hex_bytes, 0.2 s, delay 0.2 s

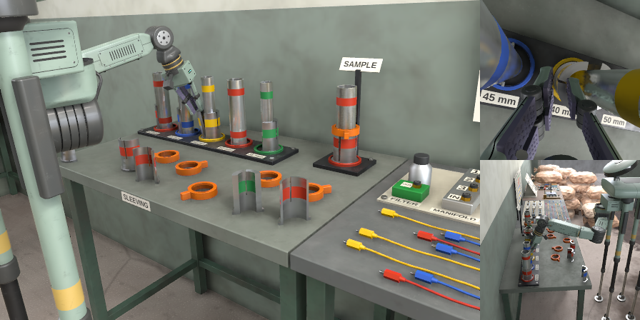R -158 307 1378, 35 91 23, 88 -23 -42, 15. Base. Camera 412, -2 34 94, 100 5 0

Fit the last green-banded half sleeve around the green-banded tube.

6EB8C97328017FF8A3E12800800800
